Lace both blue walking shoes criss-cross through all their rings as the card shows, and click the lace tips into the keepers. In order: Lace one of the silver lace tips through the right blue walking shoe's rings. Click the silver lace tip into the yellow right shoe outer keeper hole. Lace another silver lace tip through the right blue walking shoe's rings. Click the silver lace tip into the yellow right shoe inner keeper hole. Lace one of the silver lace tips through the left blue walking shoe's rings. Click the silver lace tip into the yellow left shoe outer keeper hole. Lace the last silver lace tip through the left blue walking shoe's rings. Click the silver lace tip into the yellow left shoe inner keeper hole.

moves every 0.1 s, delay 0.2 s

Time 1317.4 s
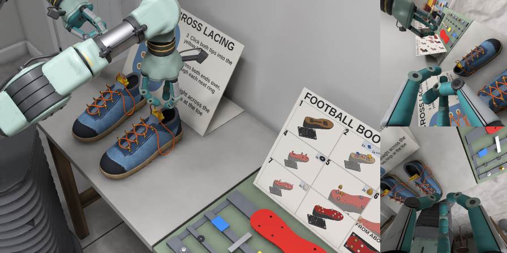C544 R479674456499600504468503405015t500484647i513508647m487507647e423633415 L439667507570544444429548449021t500472603i512493647m488493647e356658593

hold
hold
Lt500500501
Lt500500502
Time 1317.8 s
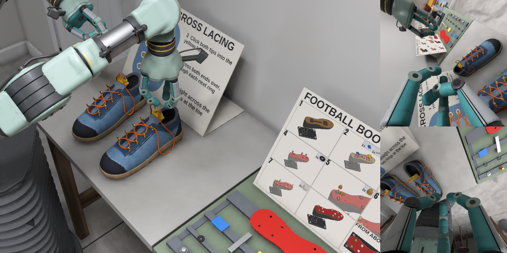C544 R479674456499600504468503405015t500484647i513508647m487507647e423633415 L439667507570544444429548449021t500471601i512493647m488493647e356658593

hold
hold
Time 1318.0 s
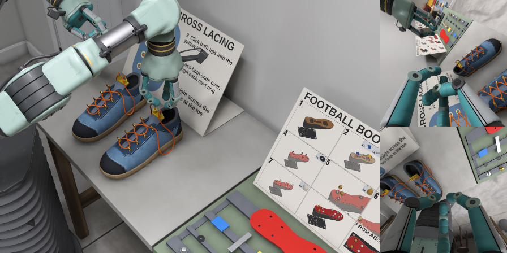C544 R479674456499600504468503405015t500484647i513508647m487507647e423633415 L439667507570544444429548449022t500471601i512493647m488493647e356658593

hold
Lt500500498
Lt500501498
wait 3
Lt500499501
hold
Lt500499501
Lt500500501
hold
Lt500501499
Lt500500498
hold
hold
Lt500500501
done
